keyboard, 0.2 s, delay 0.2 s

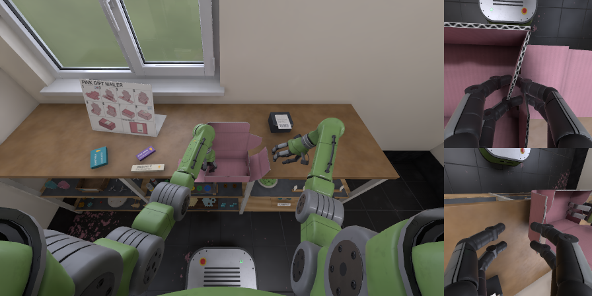R 274 681 432, -47 88 8, -88 -47 -3, 42, tips 18 -29 146, 18 29 147, -18 29 147, -18 -29 146. L -80 789 435, -2 100 -10, -100 -2 -1, 0, tips 17 -3 142, 18 -16 145, -18 3 139, -18 17 143. Base. Head 0 54. Camera 1605, 0 81 58, 100 0 0

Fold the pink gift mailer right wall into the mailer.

R> a21 f11 w3 z2 ring 0 -1 0
